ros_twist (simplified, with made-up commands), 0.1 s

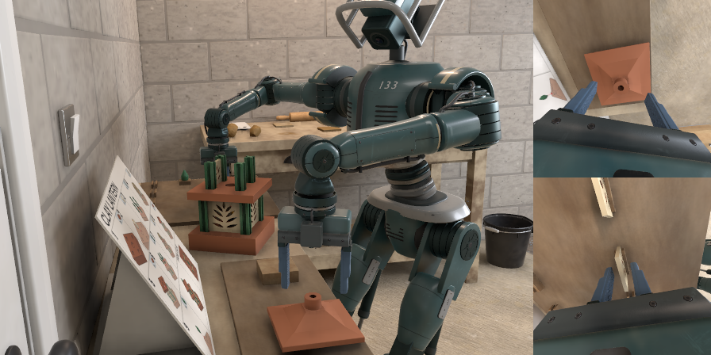R 330 -430 60, 1 0 -100, -91 42 -1, 30. L 589 351 104, 1 0 -100, -68 73 -1, 84. Base. Camera 1089 965 479, -54 -81 -24, -83 56 -3

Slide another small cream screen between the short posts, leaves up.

right_twist: {linear: {x: 0.000, y: 0.000, z: 0.000}, angular: {x: 0.00, y: 0.00, z: 0.00}}
right_gripper: {position: 0.006}
left_twist: {linear: {x: 0.000, y: 0.000, z: 0.000}, angular: {x: 0.00, y: 0.00, z: 0.00}}
left_gripper: {position: 0.084}
cmd_vel: {linear: {x: 0.000, y: 0.000}, angular: {z: 0.00}}
